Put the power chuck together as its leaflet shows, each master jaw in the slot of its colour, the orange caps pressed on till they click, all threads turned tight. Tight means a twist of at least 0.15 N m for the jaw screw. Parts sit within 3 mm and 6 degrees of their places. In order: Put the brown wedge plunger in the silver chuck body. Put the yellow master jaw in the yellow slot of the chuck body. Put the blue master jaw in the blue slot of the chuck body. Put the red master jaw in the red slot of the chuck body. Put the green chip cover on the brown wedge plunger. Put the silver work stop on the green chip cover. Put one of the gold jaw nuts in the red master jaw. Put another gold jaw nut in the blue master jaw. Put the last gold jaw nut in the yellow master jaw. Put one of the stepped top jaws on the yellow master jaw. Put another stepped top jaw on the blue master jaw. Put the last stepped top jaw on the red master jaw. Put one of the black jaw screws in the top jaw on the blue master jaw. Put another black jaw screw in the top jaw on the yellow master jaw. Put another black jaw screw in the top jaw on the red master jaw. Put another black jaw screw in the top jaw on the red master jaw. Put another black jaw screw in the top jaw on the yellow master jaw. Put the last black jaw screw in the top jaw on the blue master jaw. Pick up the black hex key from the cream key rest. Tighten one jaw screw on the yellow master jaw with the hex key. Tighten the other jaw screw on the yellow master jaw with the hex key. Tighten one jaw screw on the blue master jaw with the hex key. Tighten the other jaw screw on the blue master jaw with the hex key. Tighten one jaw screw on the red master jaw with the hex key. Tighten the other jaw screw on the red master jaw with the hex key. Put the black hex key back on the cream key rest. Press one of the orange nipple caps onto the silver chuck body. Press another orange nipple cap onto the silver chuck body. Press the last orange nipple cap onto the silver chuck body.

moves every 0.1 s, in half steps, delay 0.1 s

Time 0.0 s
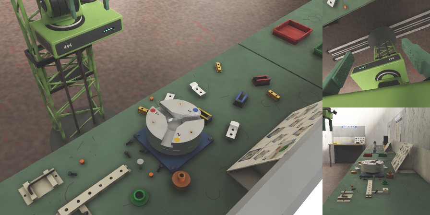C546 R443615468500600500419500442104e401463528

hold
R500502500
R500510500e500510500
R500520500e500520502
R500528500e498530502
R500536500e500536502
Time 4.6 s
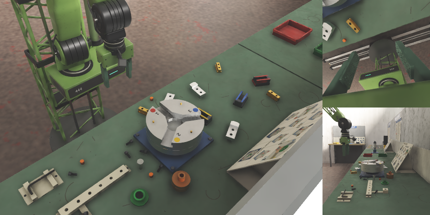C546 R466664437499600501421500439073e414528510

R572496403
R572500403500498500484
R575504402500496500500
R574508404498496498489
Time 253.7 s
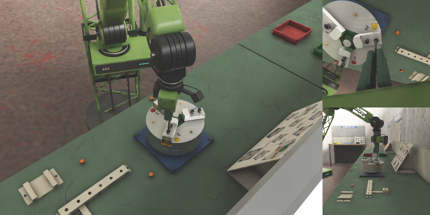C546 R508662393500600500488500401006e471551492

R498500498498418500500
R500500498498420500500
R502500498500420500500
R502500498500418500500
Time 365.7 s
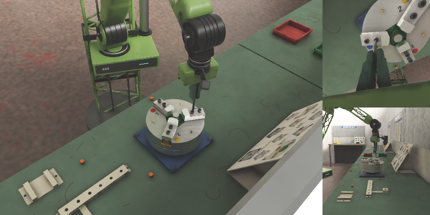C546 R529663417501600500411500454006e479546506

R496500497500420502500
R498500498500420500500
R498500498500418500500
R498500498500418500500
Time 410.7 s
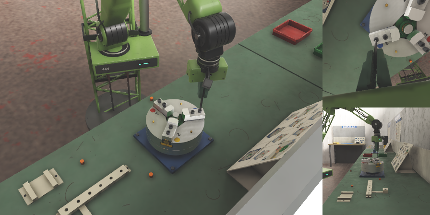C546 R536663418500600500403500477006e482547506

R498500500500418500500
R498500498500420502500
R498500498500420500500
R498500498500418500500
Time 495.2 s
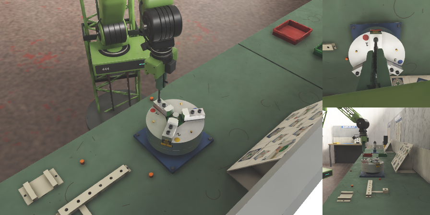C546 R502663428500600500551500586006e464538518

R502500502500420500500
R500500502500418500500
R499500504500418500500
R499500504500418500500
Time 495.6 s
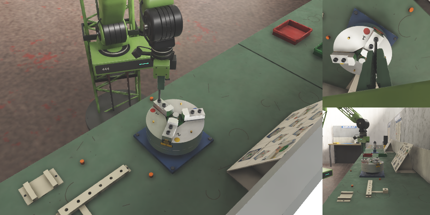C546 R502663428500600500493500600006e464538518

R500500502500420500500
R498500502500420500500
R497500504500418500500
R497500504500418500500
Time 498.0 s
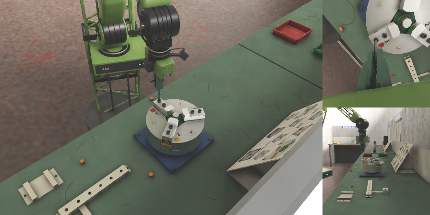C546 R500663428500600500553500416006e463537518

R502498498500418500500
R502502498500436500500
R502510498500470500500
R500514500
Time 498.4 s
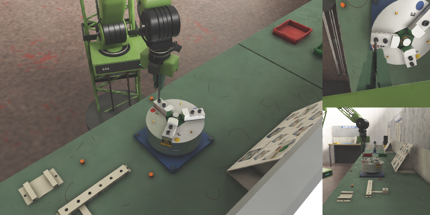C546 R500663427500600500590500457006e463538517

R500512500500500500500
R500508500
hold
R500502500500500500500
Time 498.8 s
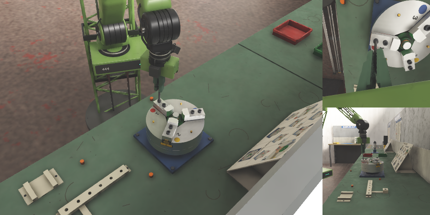C546 R501665427500600500592500460006e464538516

hold
hold
R498500502500534500500
R498500502500566500500
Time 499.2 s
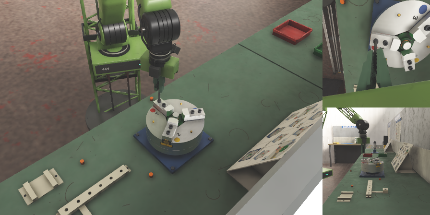C546 R501666427500600500592500460006e464538516

R498500502500580500500
R498500502502580500500
R499500504500580500500
R499500504500582500500
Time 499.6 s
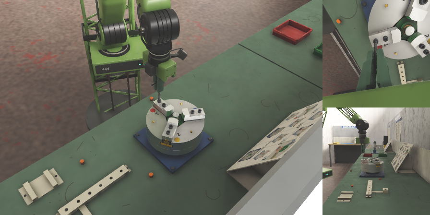C546 R500666428500600500558500419006e463538517

R499500504500582500500
R500500502502580500500
R502500502502580500500
R502500502502580500500
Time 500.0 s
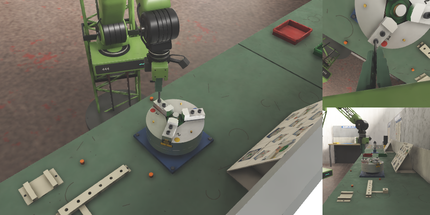C546 R500666428500600500502500400006e463538517

R501500504500580500500
R502500502500582500500
R502500502500582500500
R502500502500580500500
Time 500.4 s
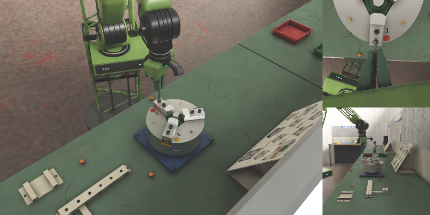C546 R500666429499600500445500417006e464538517

R504500503500580500500
R504500501500580500500
R504500501500580498500
R504500501498582498500
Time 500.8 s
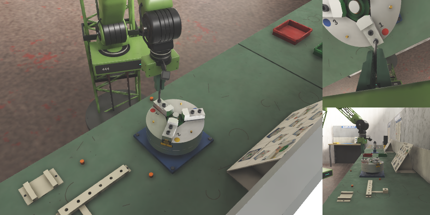C546 R501666429499600500407499462006e464538517

R504500501500582498500
R504500499500580500500
R502500498500580500500
R502500498500582500500
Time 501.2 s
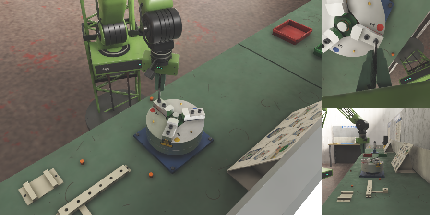C546 R501666429499600500402499522006e464538517

R502500498500582498500
R502500498498580500500
R502500498498580500500
R503500496500580500500
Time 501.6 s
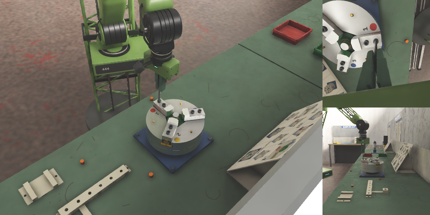C546 R502666429500600500432500573006e464538517

R501500496500580498500
R501500496500582500500
R500500498498582500500
R501500496500578500500
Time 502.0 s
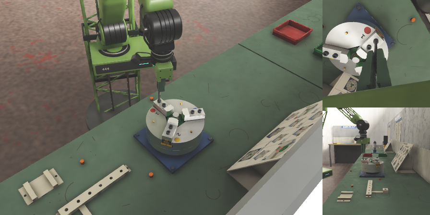C546 R502666428500600501486500599006e464538516

R500500498498568500500
R500500498500558500500
R498500498500552500500
R498500498500552500500
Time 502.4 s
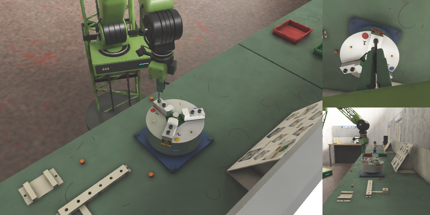C546 R502666428500600500536500593006e464538516

R498500498500554500500
R498500498500554500500
R498500498500554500500
R498500500500548500500
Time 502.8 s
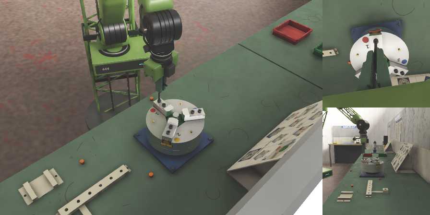C546 R502666427500600500569500572006e464538516

R500500500500530500500
hold
hold
hold
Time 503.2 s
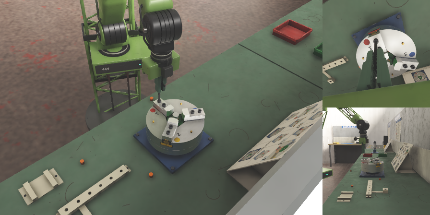C546 R502666427500600500583500555006e464538516

R500500500502492498500
R500500500502484498500
R500500500500486500500
R500500502
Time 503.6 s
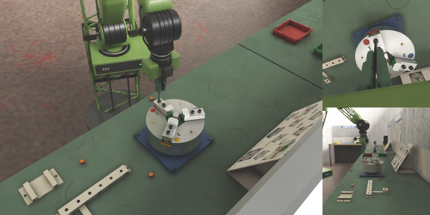C546 R502666427501600501580499560006e464538516

hold
R498498502
R498492500
R500484500502498500500
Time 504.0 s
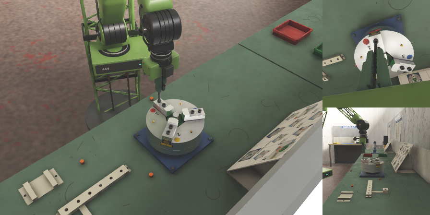C546 R502666427500600500578500562006e464538516

R500480500500484500500
R500482500500470500500
R500482500500458500500
R497488492500454500500
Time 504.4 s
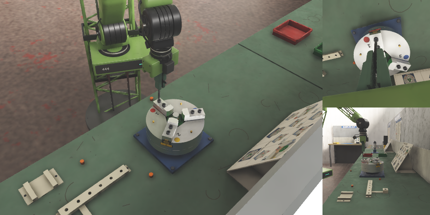C546 R501662428501600500571500571006e463537518

R480502467504474501500
R462522438508502501500
R450538414510520499500
R443542407510524501500
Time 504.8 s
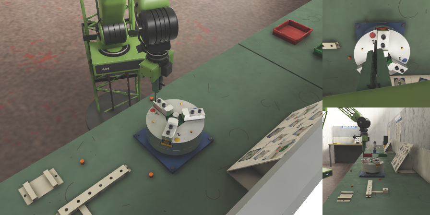C546 R498663421500600503557497582006e463540512

R439544402510526501500
R440544400512526502500
R439544402510524503500
R441548403510524503500
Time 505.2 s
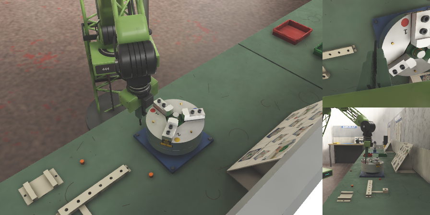C546 R485671400501599512571491569006e460551490

R443552405510524503500
R443558407509522505500
R446562413509520505500
R453560422509520505500
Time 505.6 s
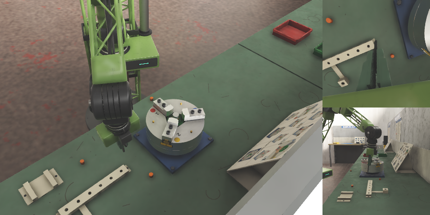C546 R472683380501598520583488555006e456566468

R464546442506516503500
R479532463504508503500
R488512482500504502500
R495508491
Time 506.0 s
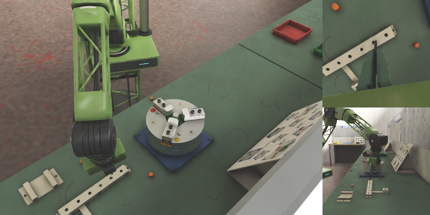C546 R465692367501597525588488545006e452579453

hold
hold
hold
R500502500
R502506500502500500500
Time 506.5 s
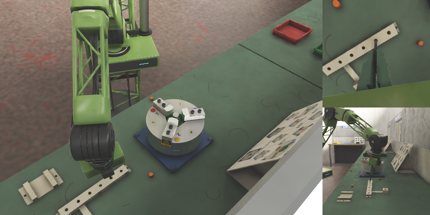C546 R464693366501597524589488544006e452580453

R502510500
R502512500
R500512502
R500512500
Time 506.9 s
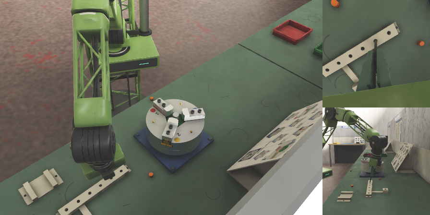C546 R464695366501597525589488544006e452581452

R500512500
R500512500
R500510502
R500508502
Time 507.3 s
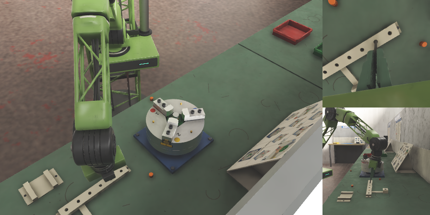C546 R464698366501597525589488544006e452582451

hold
hold
R500500500500500500514
hold
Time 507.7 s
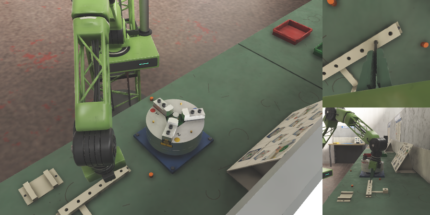C546 R464699366500597525589488544006e452582451

hold
hold
hold
hold
R501480496
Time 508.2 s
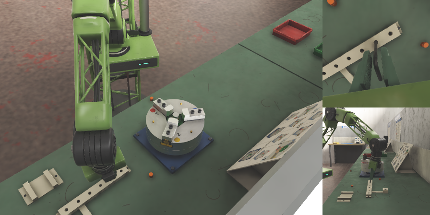C546 R464699366500597525589488544020e452582451

R499458490
R500440486500496500500
R500436486498488502503
R501436492495464505503
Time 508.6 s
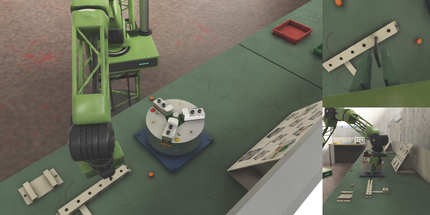C546 R464689364500597525588488546020e452580452

R502438500491438509500
R505450505492422513500
R505460507495416518504
R503476505499416520500
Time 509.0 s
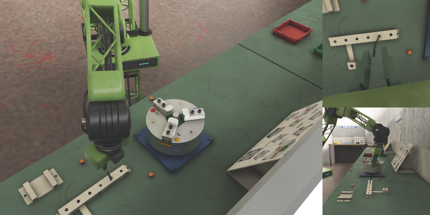C546 R465677364483597515558497582025e457574459

R503492505505416523503
R503510507508418525500
R505530505512420528500
R503548505518424531500
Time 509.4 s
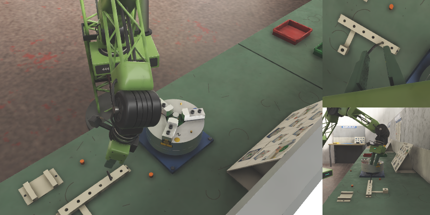C546 R465677365462592502500498600030e464570465

R503562505520430531500
R504556503517446525500
R501538504512464518500
R502520502507482509500
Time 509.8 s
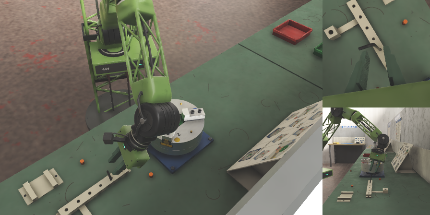C546 R466688366445583492457481589030e472572464

hold
hold
R500500500500500500500
R498502500500500500497
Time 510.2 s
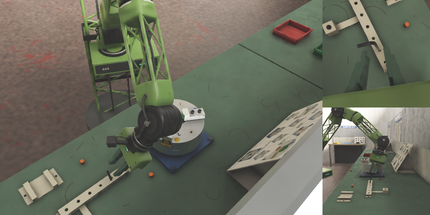C546 R466690366444582490454478586030e473573464

R492512499498500500500
R484522498498500500493
R480526497
R482526497
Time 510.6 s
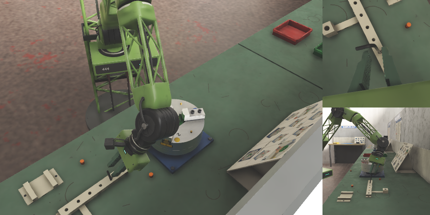C546 R464693366444582490453479586023e473574463

R486522498
R488518498
R492508499
hold
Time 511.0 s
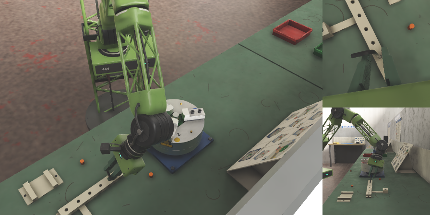C546 R461697365444582490453479586023e472576461

hold
R500500500500500500477
R500500500
hold
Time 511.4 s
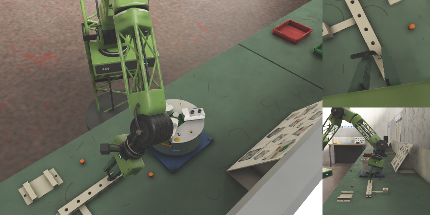C546 R461697365444582490453479586019e471576460

hold
hold
hold
R500492498
R501480496
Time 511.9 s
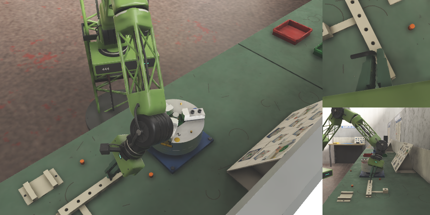C546 R461697365444582490453479586006e471576460

R499470492
R499468492
R499476494
R500488498
